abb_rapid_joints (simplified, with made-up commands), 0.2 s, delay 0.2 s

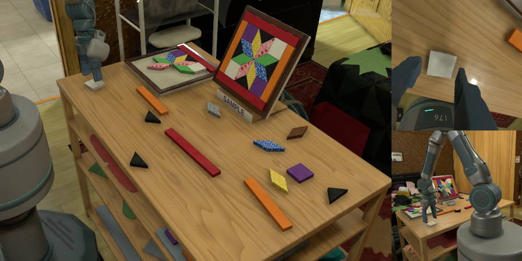R joints -5 22 130 -21 32 -153, 427 -14 51, -2 -19 -98, -8 -98 19, 64. Torso joints 79. Base. Camera -348 -1160 840, 60 52 -61, 66 -75 2
MoveAbsJ [-4.6,21.8,129.9,-20.8,31.8,-152.7], v10, fine, tool0;
g_MoveTo 63.7;
Set_torso [78.6];
Set_base [0.0,0.0,0.0];

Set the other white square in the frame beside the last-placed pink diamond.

MoveAbsJ [-4.6,25.3,130.3,-23.5,28.0,-150.4], v80, fine, tool0;
